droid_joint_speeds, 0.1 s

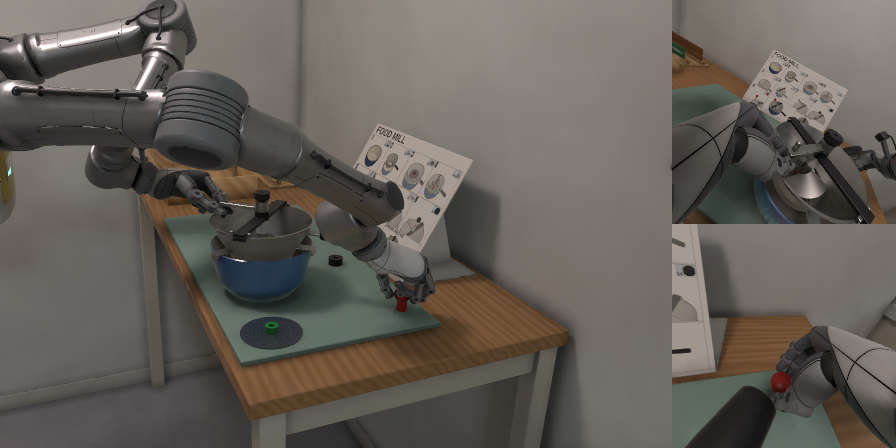R joints 83 62 -107 71 -107 22 -92, 781 -346 49, 22 38 -90, 86 -51 0, 30, tips 15 28 134, 26 75 135, 7 74 135, -11 43 71. L joints 110 13 -104 124 -147 98 27, 501 -111 168, 55 -67 -50, -78 -63 0, 0, tips 17 -42 135, 18 -58 136, 7 -47 81, -11 -43 72. Torso joints 743. Base. Camera 220 -1248 560, 40 85 -34, 91 -41 4

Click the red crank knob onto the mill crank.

[0.00, 0.00, 0.00, 0.00, 0.00, 0.00, 0.00, 0.91, -0.005, -0.016, 0.001, 0.000, 0.000, 0.000, 0.000, 0.017, -0.004, 0.000, 0.000, 0.000, 0.00, 0.00, 0.00, 0.00, 0.00, 0.00, 0.00, 1.00, 0.007, -0.074, -0.034, 0.013, 0.078, -0.037, 0.008, 0.000, -0.016, 0.000, 0.000, -0.021, 0.000, 0.000, 0.000, 0.00]
